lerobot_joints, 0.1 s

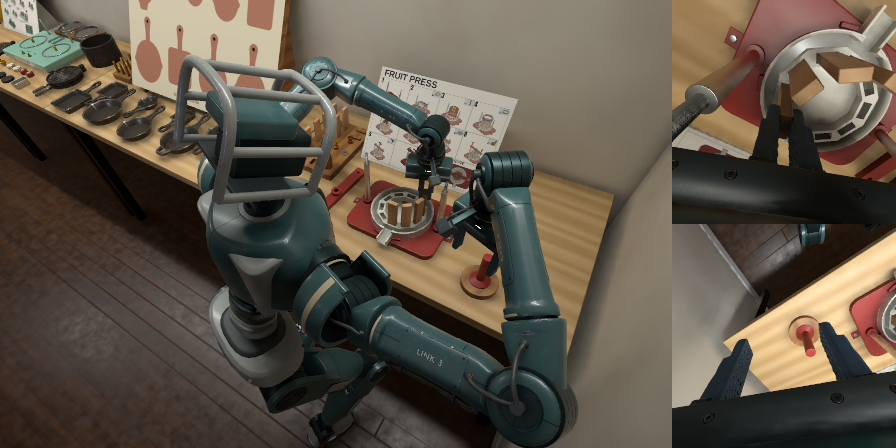R joints 154 70 -114 122 -52 110 -126, 287 -299 294, 1 1 -100, 0 100 1, 69. L joints 114 6 -112 83 -63 75 -73, 460 -23 122, 0 0 -100, -62 78 0, 11. Torso joints 305. Base. Camera -122 -503 896, 33 55 -77, 80 -59 -8
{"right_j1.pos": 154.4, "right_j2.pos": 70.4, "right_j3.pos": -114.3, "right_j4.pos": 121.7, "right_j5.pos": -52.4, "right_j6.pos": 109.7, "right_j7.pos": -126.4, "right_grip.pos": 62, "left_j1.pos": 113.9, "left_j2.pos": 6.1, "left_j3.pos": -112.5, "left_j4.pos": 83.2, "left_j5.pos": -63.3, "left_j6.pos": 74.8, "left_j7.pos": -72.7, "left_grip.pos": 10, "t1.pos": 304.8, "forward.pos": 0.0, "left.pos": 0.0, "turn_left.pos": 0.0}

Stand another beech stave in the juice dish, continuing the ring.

{"right_j1.pos": 154.4, "right_j2.pos": 70.3, "right_j3.pos": -114.3, "right_j4.pos": 121.7, "right_j5.pos": -52.4, "right_j6.pos": 109.7, "right_j7.pos": -126.5, "right_grip.pos": 62, "left_j1.pos": 113.7, "left_j2.pos": 6.0, "left_j3.pos": -112.6, "left_j4.pos": 83.1, "left_j5.pos": -63.2, "left_j6.pos": 74.9, "left_j7.pos": -72.8, "left_grip.pos": 0, "t1.pos": 304.7, "forward.pos": -0.2, "left.pos": -0.1, "turn_left.pos": 0.0}
